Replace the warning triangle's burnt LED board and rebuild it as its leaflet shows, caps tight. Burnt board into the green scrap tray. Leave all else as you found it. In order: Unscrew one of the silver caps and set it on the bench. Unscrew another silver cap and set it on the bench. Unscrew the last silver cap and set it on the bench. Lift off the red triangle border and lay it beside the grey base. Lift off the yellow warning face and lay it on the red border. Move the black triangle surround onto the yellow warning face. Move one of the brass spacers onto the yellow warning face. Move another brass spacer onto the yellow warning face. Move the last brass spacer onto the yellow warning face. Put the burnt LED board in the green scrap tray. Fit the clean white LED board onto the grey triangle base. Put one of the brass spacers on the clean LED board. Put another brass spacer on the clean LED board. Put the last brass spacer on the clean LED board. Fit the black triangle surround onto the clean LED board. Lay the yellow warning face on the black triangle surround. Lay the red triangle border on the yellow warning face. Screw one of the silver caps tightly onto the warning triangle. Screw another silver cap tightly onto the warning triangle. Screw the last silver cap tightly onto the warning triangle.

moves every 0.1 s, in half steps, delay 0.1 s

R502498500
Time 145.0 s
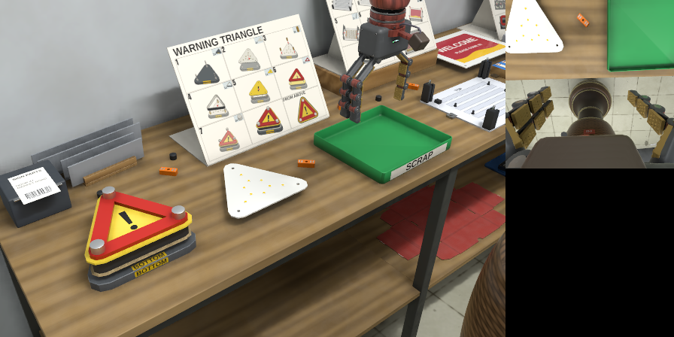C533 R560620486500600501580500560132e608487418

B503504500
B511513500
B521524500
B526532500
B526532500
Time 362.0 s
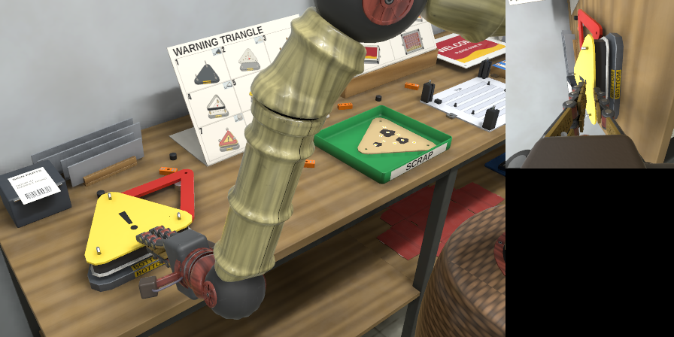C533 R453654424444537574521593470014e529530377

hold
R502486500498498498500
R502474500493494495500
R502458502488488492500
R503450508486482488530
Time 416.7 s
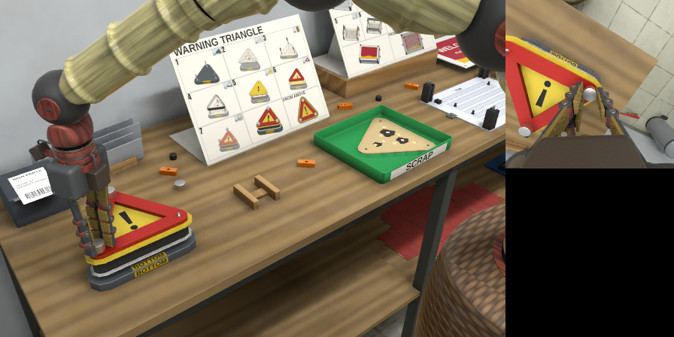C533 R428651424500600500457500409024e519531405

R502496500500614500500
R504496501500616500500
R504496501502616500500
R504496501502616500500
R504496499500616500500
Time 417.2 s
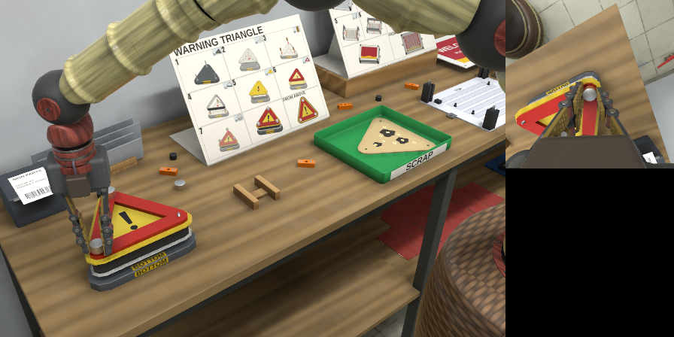C533 R428651424500600500400500500024e520531405

R504496501500616500500
R504496501500616498500
R504496501500616498500
R504496499502614498500
R504496499502614500500
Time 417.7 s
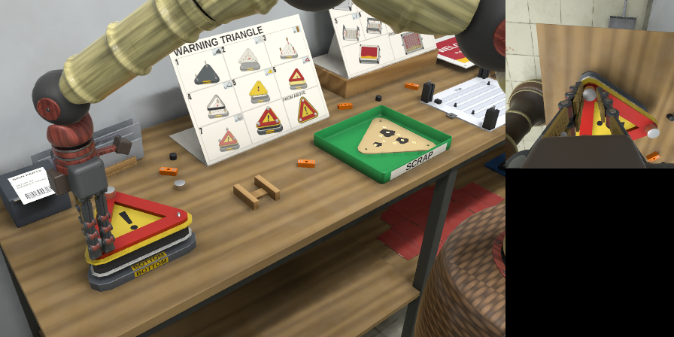C533 R428651424500600500441500581024e520531405

R504496499500616500500
R504496499500616500500
R504496499500616500500
R504496499500616500500
R504496499502616500500
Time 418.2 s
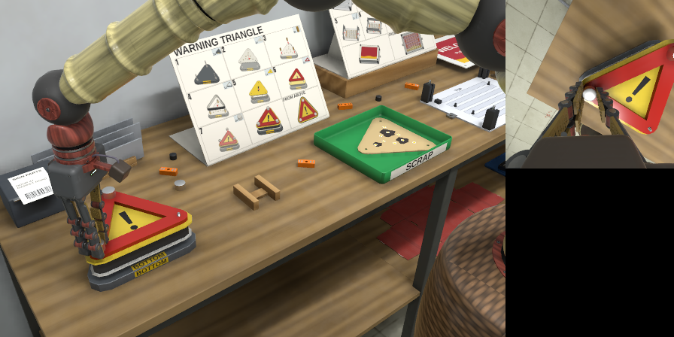C533 R428651424500600500541500591024e519531405

R504496499502616498500
R504496499500616498500
R504496499500616500500
R504496499502616500500
R504496499502616500500
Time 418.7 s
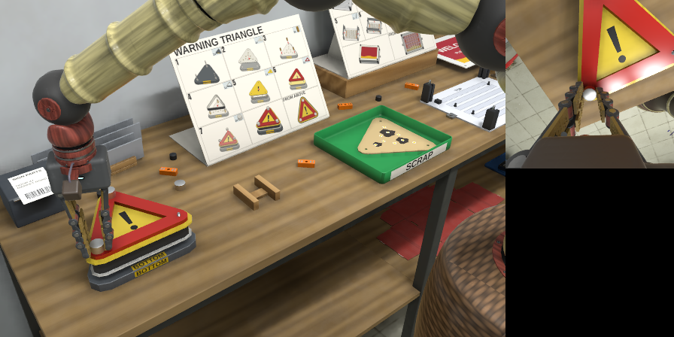C533 R428651424500600500600500500024e520531405

R504496499500616500500
R504496499500616500500
R504496499500616500500
R502496500500614500510
R502496500500614500509
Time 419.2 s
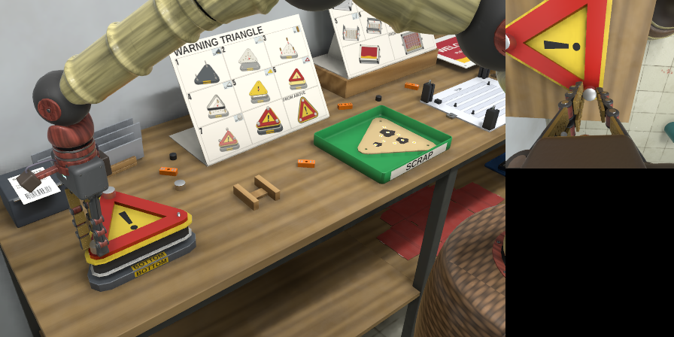C533 R428651424500600500550500413024e520531405

R502496500500600500500
R502496500500524500500
R502496500500440500500
R504496499500394500500
R504496499500384500500
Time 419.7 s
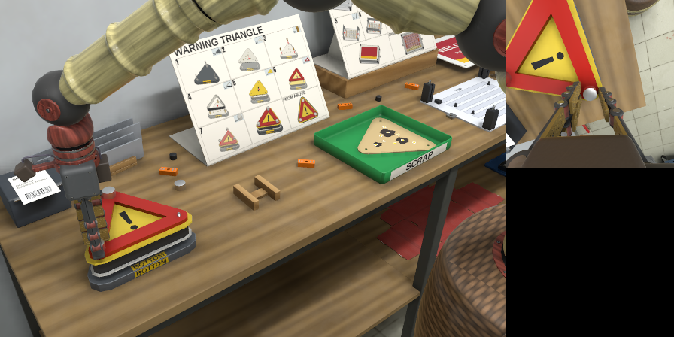C533 R428651424500600500550500414033e519531405

R504496499500384500500
R504496499498384500500
R504496499498384500500
R504496499500384500500
R504496499500384500500
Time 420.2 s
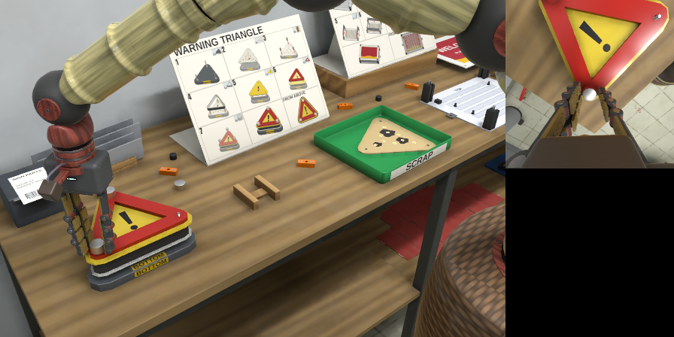C533 R428651424500600500600500490033e519532405

R502494500500384500500
R502494500498384500500
R502496500498384500500
R504498501500384500500
R504496499500384502500
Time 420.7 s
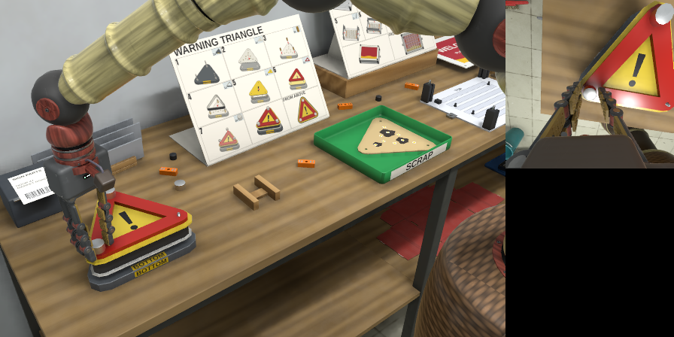C533 R428651424500600500549500587033e519532405

R504496499498386502500
R504494499498386500500
R502496500500384500500
R502496500500384500500
R504496499500384500500
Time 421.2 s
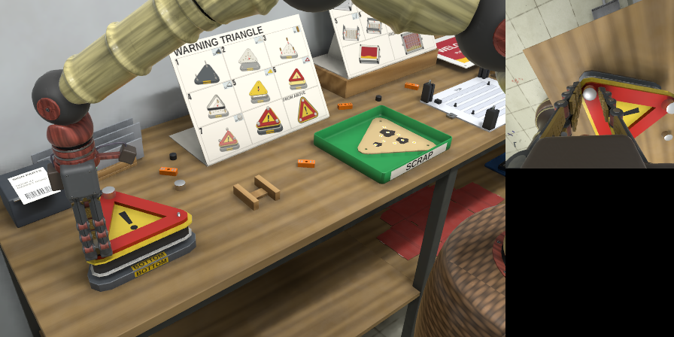C533 R428651424500600500449500586033e519532405

R504496499500384502484
R502496500498384502500
R504496499500392500500
R502494500500432500500
R502496500500474500500
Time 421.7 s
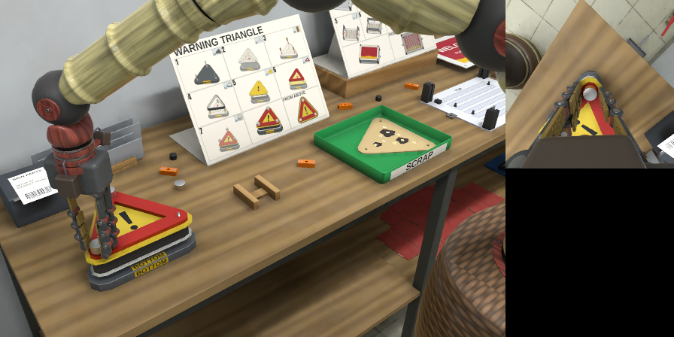C533 R428651424500600500401500512033e519532405

hold
R504496499
hold
hold
R504496499500546500500
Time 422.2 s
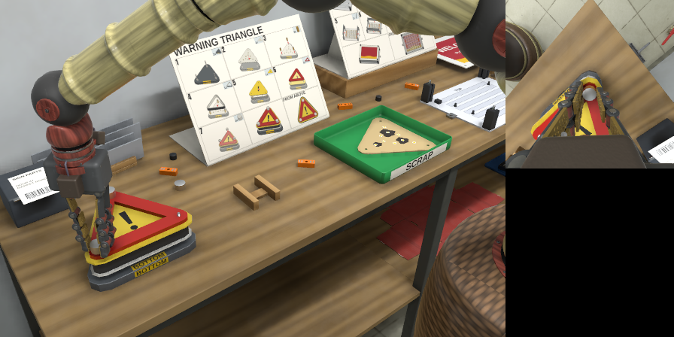C533 R428651424500600500400500510024e519532405

R504496499500594500500
R504496499500614500504
R504496499500614500500
R504496499500616500500
R504496499500616500500
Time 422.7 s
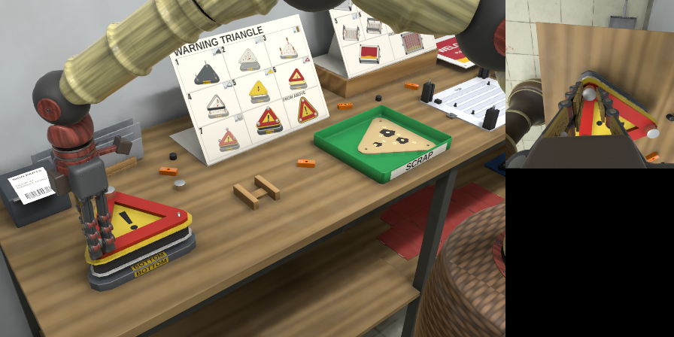C533 R428651424500600500450500587024e519531405

R504496499500616500500
R504496499500616498500
R504496499500616498500
R502496500502616500500
R502496500502616500500
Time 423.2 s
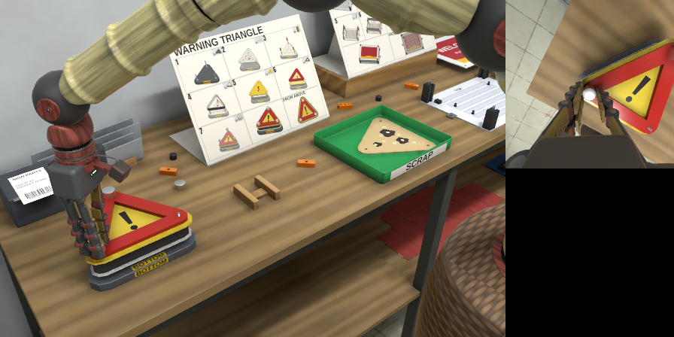C533 R428651424500600500550500587024e519532405

R502496500500616500500
R502496500500616500500
R502496500500616500500
R502496500500616500500
R502496500502616500500
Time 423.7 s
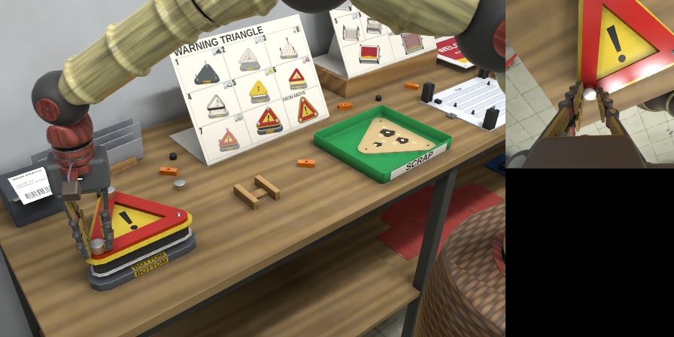C533 R428651424500600499600500500024e519532406

R502496500502616500500
R502496502502614500500
R502496502502614502500
R502496502502616502510
R504496501502616500509
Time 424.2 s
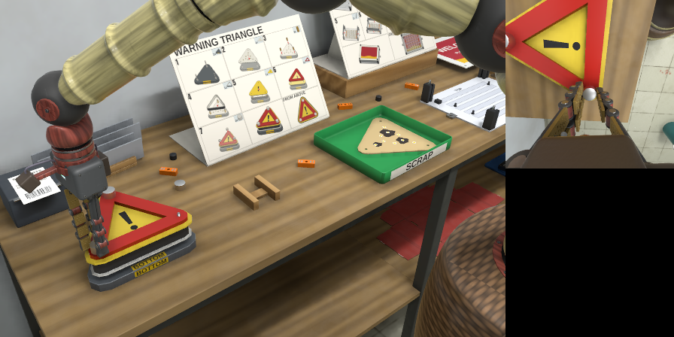C533 R428651424500600499550499413024e519532406

R504496501502600500500
R504496499502524502500
R504496497500438502500
R504494497500392500500
R502496500500384500500
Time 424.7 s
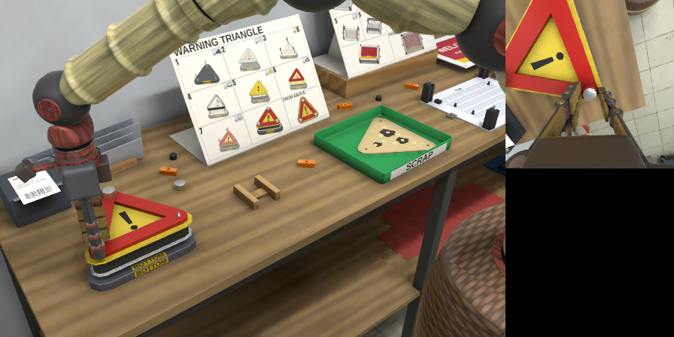C533 R428651424500600500551500414033e519532405

R502496500500384500500
R504496499498384500500
R504494499498384500500
R504496501500386502500
R504496499500386502500
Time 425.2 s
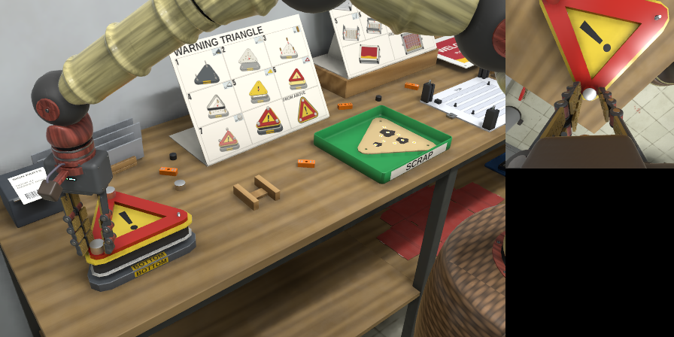C533 R428651424500600500600500501033e519532405

R504496499500384500500
R502496500500384500500
R502496500498384500500
R504496499498384500500
R504496501500384500500
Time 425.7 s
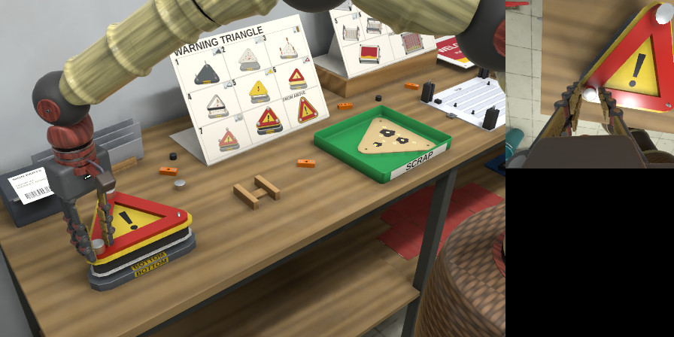C533 R428651424500600500558500582033e519532405

R504496499500384500500
R502496500500384500500
R502496500500386500500
R502496500500386500500
R504496499498384502500
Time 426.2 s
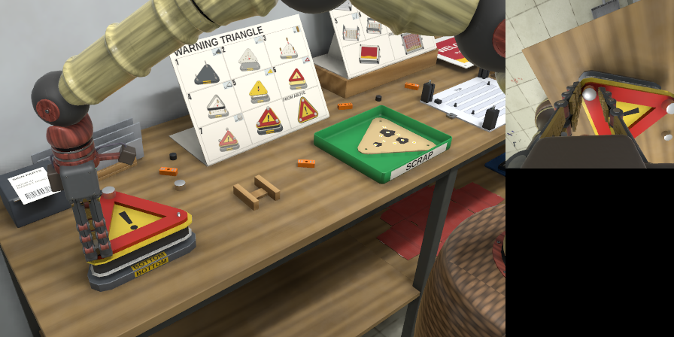C533 R428652424501600500459500591033e519532405

R504496499498384502500
R504494499500384500500
R502494500500384500500
R502496500500384500500
R504498499498386500484
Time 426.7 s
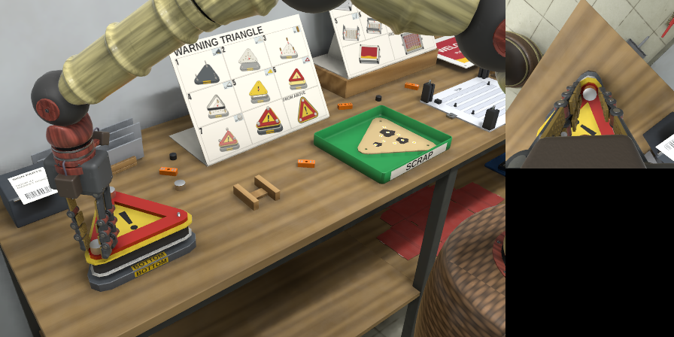C533 R428651424500600500400500499033e519532405

R504496499498386500500
R504496499498392502500
R502494500500430502500
hold
R504496499500496500500
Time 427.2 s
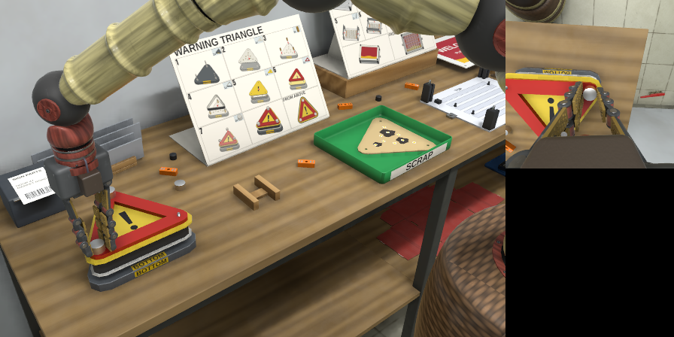C533 R428651424500600500426500433024e519532405

hold
hold
hold
R504496499500532500504
R504496499500562500500
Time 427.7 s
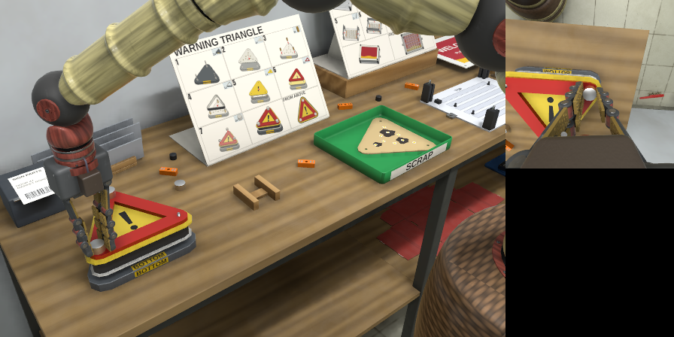C533 R428652424500600500421500439024e519532405

R504496499500576500500
R504496499500576500500
R504496499500576500500
R504496499502578500500
R504496499502578500500
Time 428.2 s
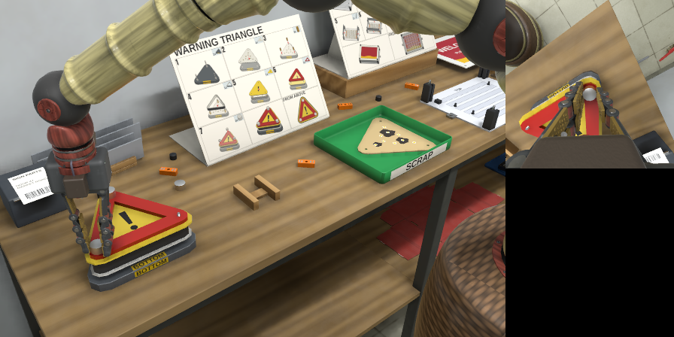C533 R428652424500600500400500503024e519532405

R504496499500576500500
R504496499500576500500
R504496499500576500500
R504496499500578500500
R504496499500578500500
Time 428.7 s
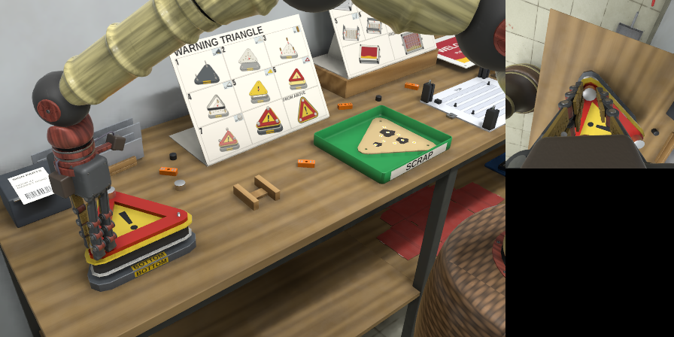C533 R428652424500600500426500567024e519532405

R504496499500576500500
R504496499500576500500
R504496499500578500500
R504496499500578500500
R504496499500576500500
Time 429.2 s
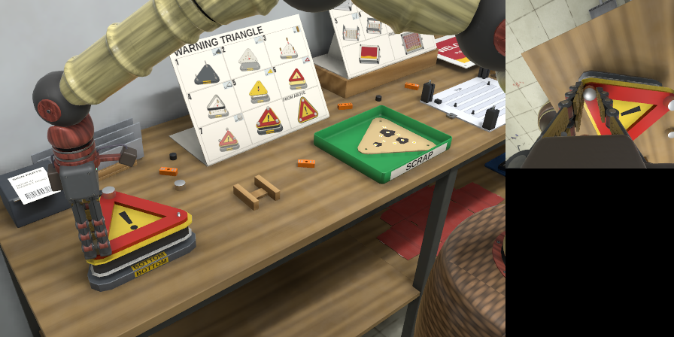C533 R428652424500600500479500598024e519531405

R502494500500576500500
R502496500500576500500
R502496500500576500500
R502496500500578500500
R502494500500578500500
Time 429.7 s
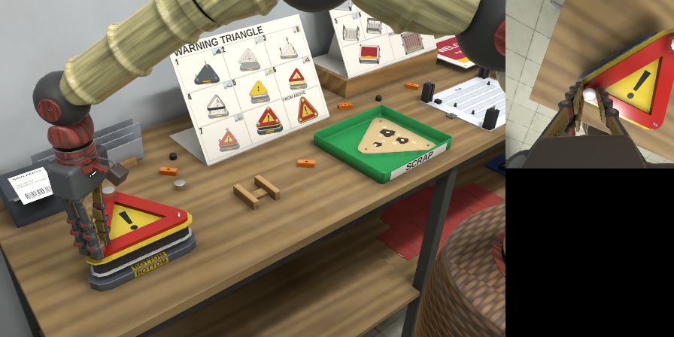C533 R428652424500600500547500589024e519532405

R502494500500576500500
R502494500502576500500
R502494500502578500500
R502494500500578500500
R502494500500578500500
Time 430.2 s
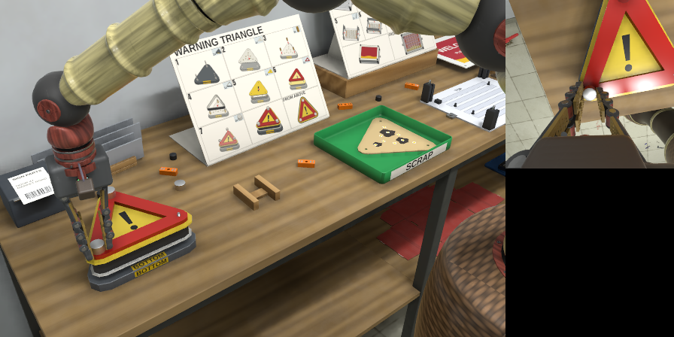C533 R428652424500600500595500532024e519532405

R502494502500574500500
R502494502502558500500
R504496499500480500500
hold
hold
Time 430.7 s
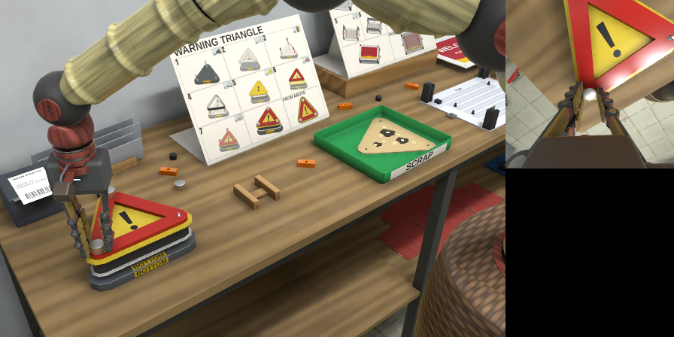C533 R428652424500600499599500513024e519532406

hold
hold
R504496499500498500514
hold
hold
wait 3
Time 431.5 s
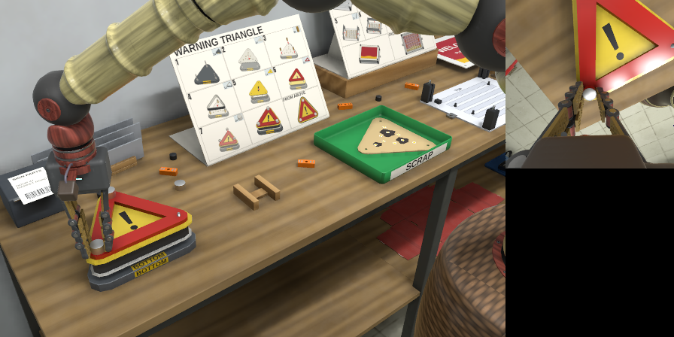C533 R428652424500600499599500514029e519532406

hold
hold
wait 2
R502480500
R504464501
R506454513500496502500
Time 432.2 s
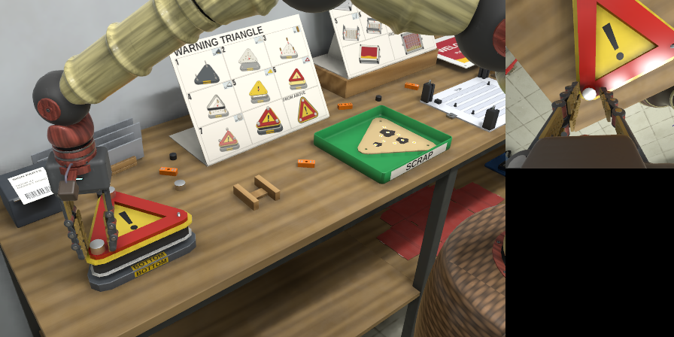C533 R428651424500600499599500514038e520531406

R513462530500492500500
R522476555500484500500
R529492576500478500500
R534498594500474500500
R538496603500472500500
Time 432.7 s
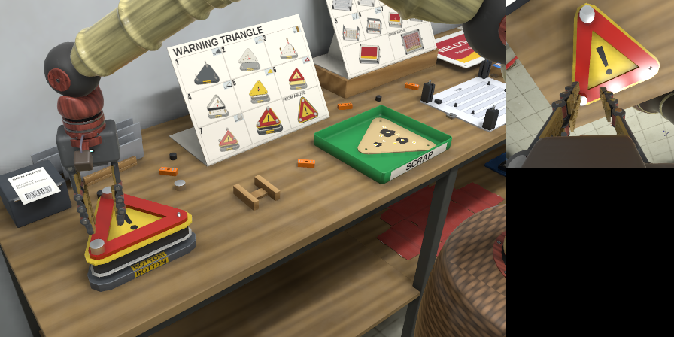C533 R433644437500600499596500527038e524527413

R540494607500470500500
R540496607502470500500
R538496605502470500500
R538498605500470500500
R538496605500470502500
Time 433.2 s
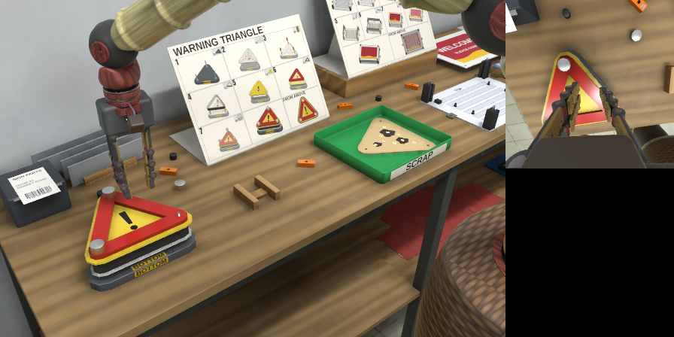C533 R443644464500600499585500552038e529528427

R540498607502470502500
R540498603502470500500
R537500597502472500500
R528512580502478500500
R522530559500484500500
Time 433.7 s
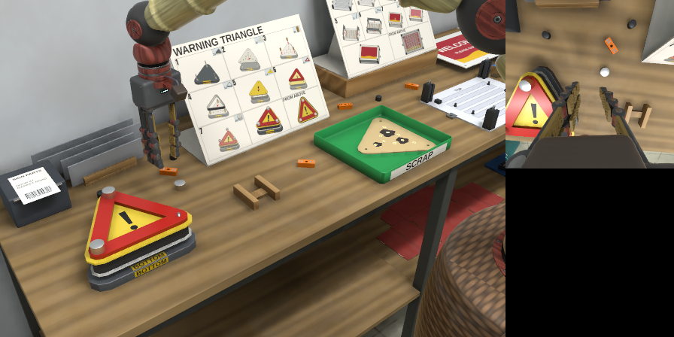C533 R451644489500600499570501571038e532531438

R513558530500490500500
R508574511
R506568499
R504542497502500502500
R504516497
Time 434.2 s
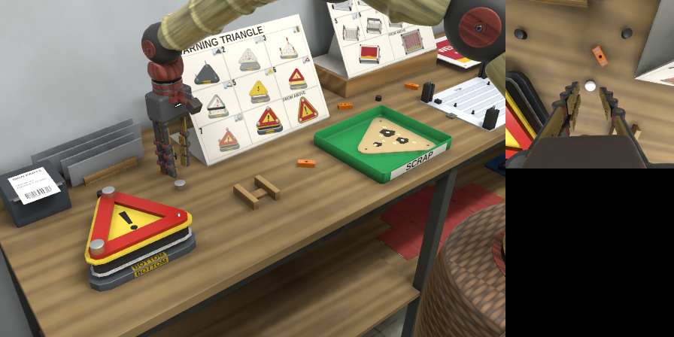C533 R454661497501600499564501577038e530542444

hold
hold
R504514499
R506530499500502500500
R506538497
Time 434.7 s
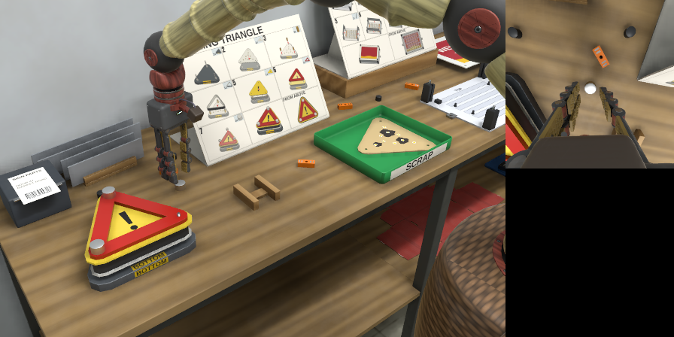C533 R454663497500600499564501577038e530542444

R504530499502502502479
R504518499
R504504499
hold
hold
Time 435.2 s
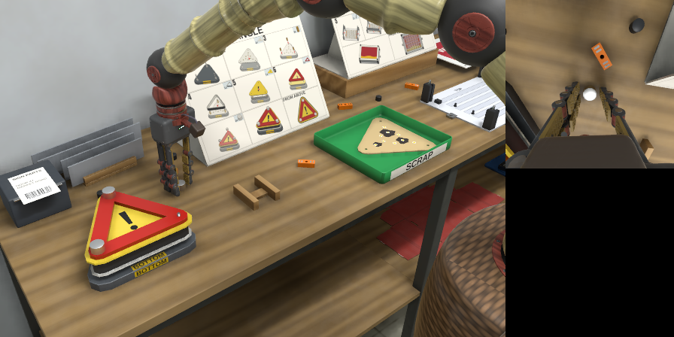C533 R455670497500600500565500576036e529546445

hold
hold
R502480498
R502462498
R502430500500500500504
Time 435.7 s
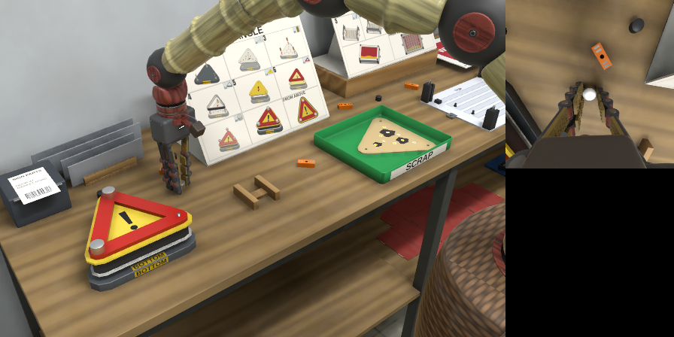C533 R455668497500600500565500576024e530544444

R504412499498498498500
R504398497500492500500
R505404491500484500500
R506428477500458500500
R508462462498432498500
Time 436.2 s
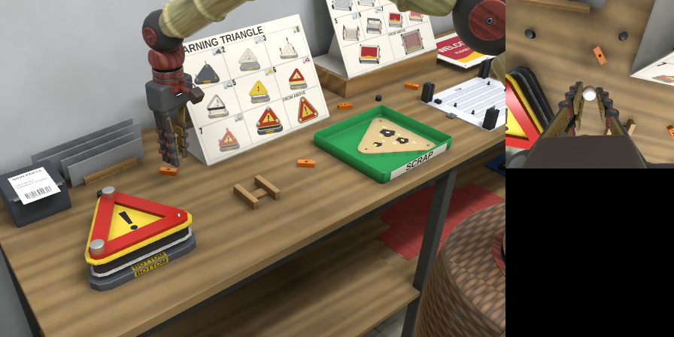C533 R455646496499600500558500581024e534531440

R508486452500412498500
R509494448500402500500
R511494445498396500500
R513492445498394500500
R513492445498396500500
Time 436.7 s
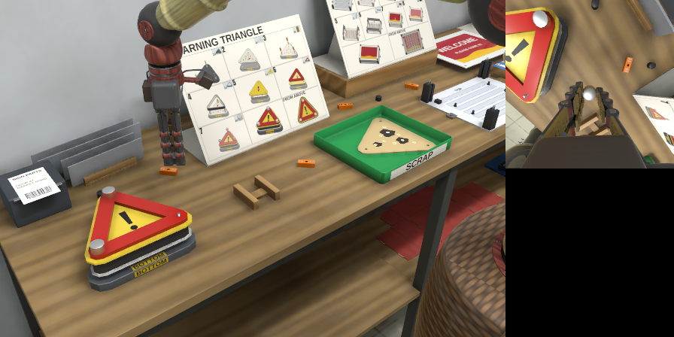C533 R456644484500600500487500599024e536525434

R513496443498396500500
R511496445500396500500
R509494446500394500500
R511494443498394500500
R511494445498396500500
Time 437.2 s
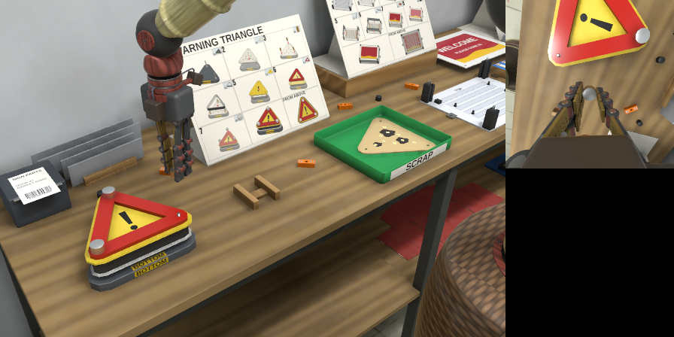C533 R459643468500600500408500538024e538518425

R511496445498396500500
R511494445498396502500
R511494445498396502500
R511494447498400500500
R510500454498414500500
